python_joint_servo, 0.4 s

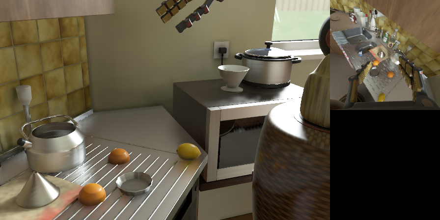R joints 23 -27 22 134 69 51 47, 436 46 458, 57 55 -62, 80 -54 25, 89. Torso joints 407. Camera 53 769 505, 46 -82 -34, -87 -49 0
arm.servo_j([0.409, -0.468, 0.391, 2.338, 1.204, 0.895, 0.818])
arm.gripper.move(0.089)
torso.move(0.407)

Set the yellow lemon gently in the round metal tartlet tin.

arm.servo_j([0.621, -0.530, 0.332, 2.401, 1.149, 0.896, 1.015])
